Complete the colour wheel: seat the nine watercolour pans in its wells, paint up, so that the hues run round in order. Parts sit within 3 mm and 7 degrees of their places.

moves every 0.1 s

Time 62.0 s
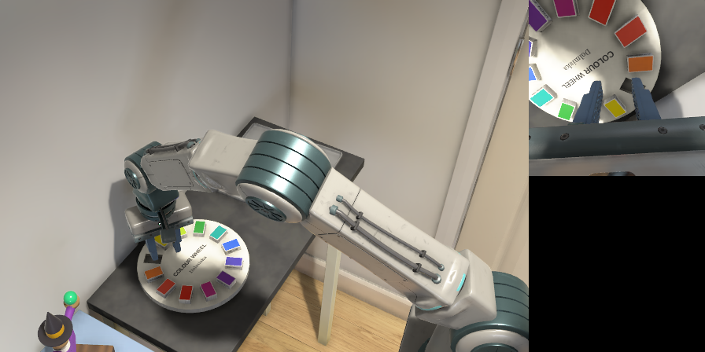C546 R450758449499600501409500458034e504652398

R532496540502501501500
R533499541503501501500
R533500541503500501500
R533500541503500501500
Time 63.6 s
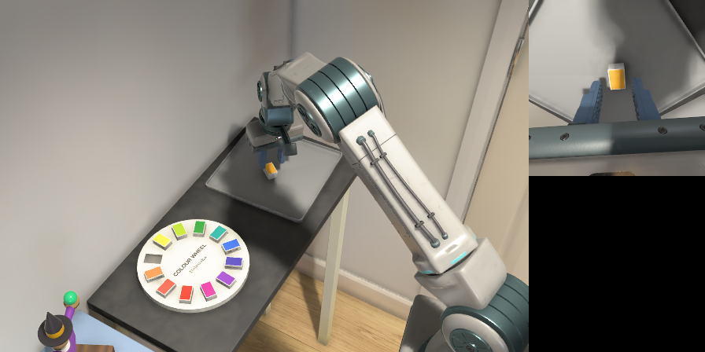C546 R500760513493599515408500462034e523653435

R501500502501500500500
hold
hold
hold
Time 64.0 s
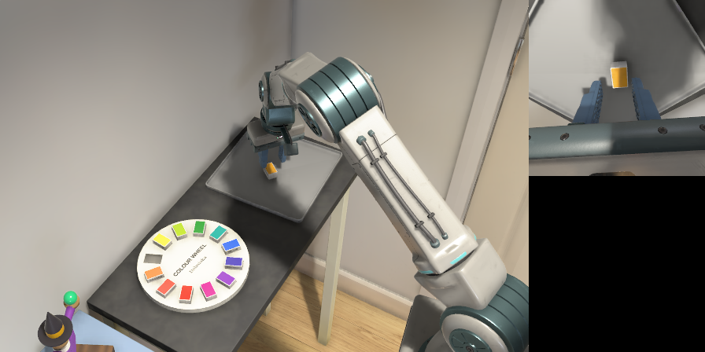C546 R500760514493598516408500462034e523653435

hold
R498509500
R496517501
R497518501
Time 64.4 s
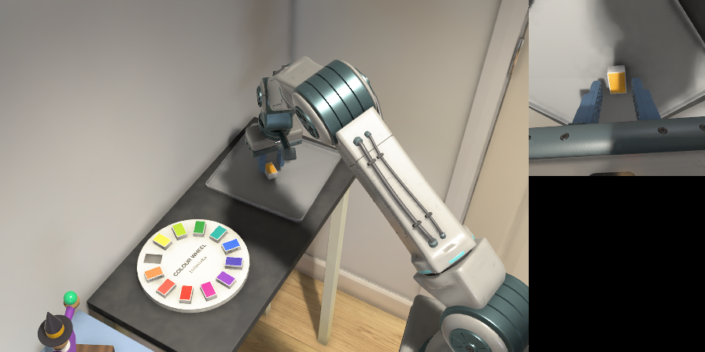C546 R499764514493598516408500462034e522655436

R499513500
R500506499
hold
hold
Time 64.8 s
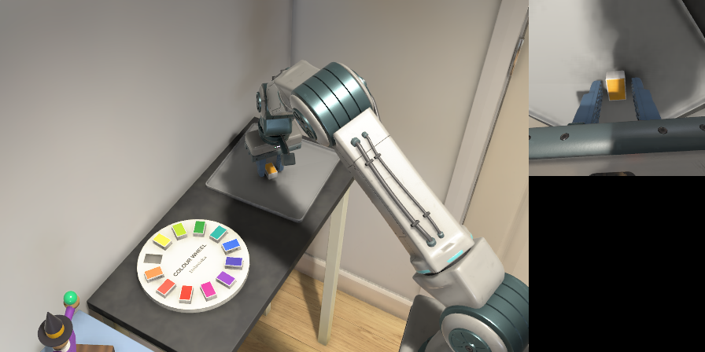C546 R499767514493598516408500462034e522657438

R500500500500500500484
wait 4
R500500500500500500497
hold
hold
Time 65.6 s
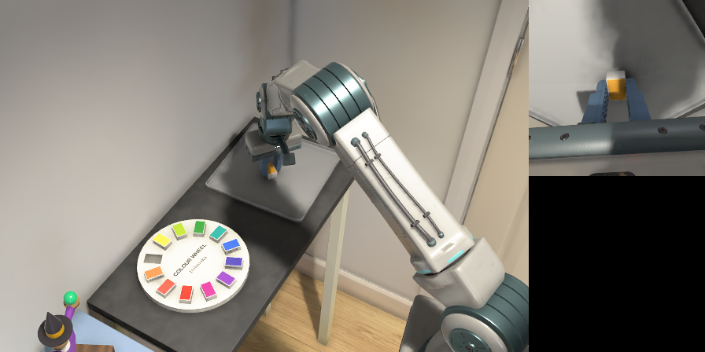C546 R499767514493598516408500462021e522657438

R500492500
R499484499500499500500
R494480494500495500500
R488482488500491500500
